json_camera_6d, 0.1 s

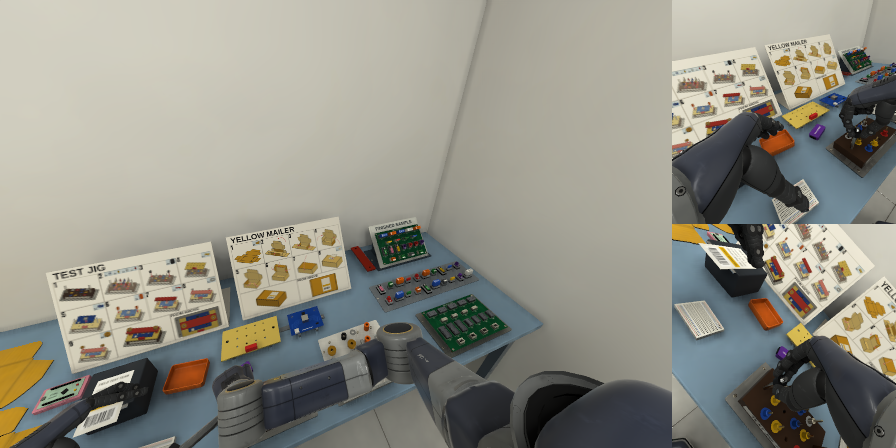R -231 415 509, -3 85 53, -65 -42 64, 8, tips 15 35 124, 24 57 126, 6 59 125, -10 43 56, -22 42 51. L -416 397 435, 53 60 60, 6 68 -73, 96, tips 15 12 123, 21 -106 124, 4 -106 125, -13 -107 122, -28 -104 102. Base. Camera 714, 0 -85 -53
{"right": {"position": [-0.231, 0.415, 0.509], "rotation": [-0.763, 0.324, -0.560, -0.646, -0.420, 0.638], "gripper": 0.008, "thumb": [0.015, 0.035, 0.124], "index": [0.024, 0.057, 0.126], "middle": [0.006, 0.059, 0.125], "ring": [-0.010, 0.043, 0.056], "little": [-0.022, 0.042, 0.051]}, "left": {"position": [-0.416, 0.397, 0.435], "rotation": [0.847, -0.422, -0.322, 0.058, 0.676, -0.734], "gripper": 0.096, "thumb": [0.015, 0.012, 0.123], "index": [0.021, -0.106, 0.124], "middle": [0.004, -0.106, 0.125], "ring": [-0.013, -0.107, 0.122], "little": [-0.028, -0.104, 0.102]}, "base": [0.000, 0.000, 0.000]}

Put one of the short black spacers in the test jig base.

{"right": {"position": [-0.231, 0.414, 0.509], "rotation": [-0.763, 0.323, -0.560, -0.646, -0.420, 0.637], "gripper": 0.000, "thumb": [0.017, 0.047, 0.121], "index": [0.023, 0.049, 0.123], "middle": [0.006, 0.055, 0.123], "ring": [-0.010, 0.043, 0.056], "little": [-0.021, 0.041, 0.051]}, "left": {"position": [-0.416, 0.397, 0.435], "rotation": [0.848, -0.422, -0.322, 0.058, 0.676, -0.734], "gripper": 0.096, "thumb": [0.015, 0.012, 0.123], "index": [0.021, -0.106, 0.124], "middle": [0.004, -0.106, 0.125], "ring": [-0.013, -0.107, 0.122], "little": [-0.028, -0.104, 0.102]}, "base": [0.000, 0.000, 0.000]}
